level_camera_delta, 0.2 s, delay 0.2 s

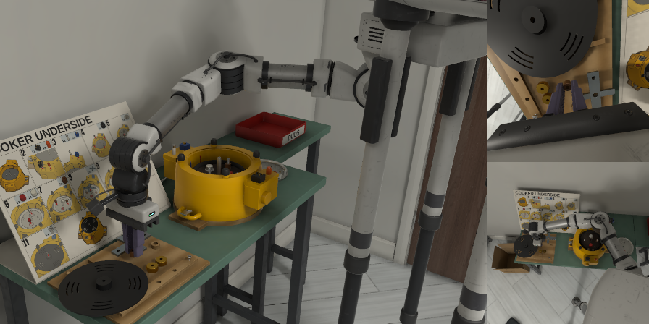R -213 647 968, 0 100 -1, -83 0 56, 15. Base. Camera 1447, 2 41 91, 100 -4 0

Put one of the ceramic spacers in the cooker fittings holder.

R500516501500500500485 B500500500
